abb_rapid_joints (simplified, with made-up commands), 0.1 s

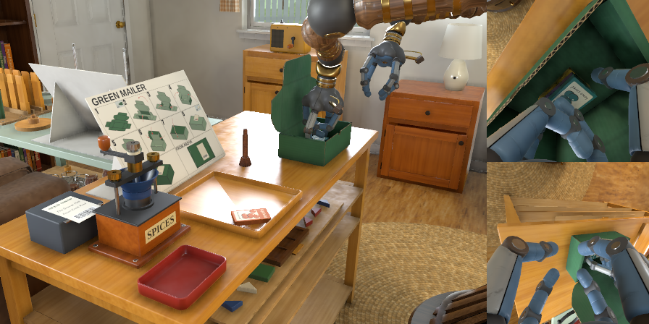R joints 79 81 -103 121 95 -60 -12, 554 -271 168, 9 49 -87, 62 66 43, 50, tips 0 -35 179, 35 0 179, 0 35 179, -34 0 178. L joints 18 81 -110 92 74 -69 -13, 670 -36 45, 10 -2 -99, 3 100 -2, 105, tips 0 62 178, -25 0 113, 0 -62 179, 14 0 153. Torso joints 351. Base. Camera 165 1340 537, 46 -81 -37, -87 -50 0
T_ROB_R: MoveAbsJ [78.8,81.1,-103.1,121.4,95.0,-59.9,-12.5], v10, fine, tool0;
T_ROB_R: g_MoveTo 50.0;
T_ROB_R: Set_thumb [0.0,-34.6,178.8];
T_ROB_R: Set_index [35.2,0.2,178.6];
T_ROB_R: Set_middle [0.1,35.0,178.8];
T_ROB_R: Set_ring [-34.3,-0.1,178.4];
T_ROB_L: MoveAbsJ [18.2,81.4,-109.5,92.2,74.1,-68.5,-12.5], v10, fine, tool0;
T_ROB_L: g_MoveTo 104.8;
T_ROB_L: Set_thumb [0.0,62.0,178.4];
T_ROB_L: Set_index [-25.1,-0.1,113.1];
T_ROB_L: Set_middle [-0.3,-62.5,179.3];
T_ROB_L: Set_ring [14.3,0.1,153.0];
Set_torso [351.1];
Set_base [0.0,0.0,0.0];

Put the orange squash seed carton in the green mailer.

T_ROB_R: g_MoveTo 49.7;
T_ROB_R: Set_thumb [0.0,-33.6,178.1];
T_ROB_R: Set_index [35.8,0.2,179.1];
T_ROB_R: Set_middle [0.0,35.2,178.5];
T_ROB_R: Set_ring [-34.3,0.1,178.8];
T_ROB_L: MoveAbsJ [18.5,81.9,-109.1,92.9,74.5,-69.1,-12.5], v30, fine, tool0;
T_ROB_L: Set_thumb [0.0,62.4,178.3];
T_ROB_L: Set_index [-25.5,-0.1,113.4];
T_ROB_L: Set_middle [-0.3,-62.4,179.3];
T_ROB_L: Set_ring [16.1,0.1,151.4];
Set_base [-0.1,0.0,0.0];
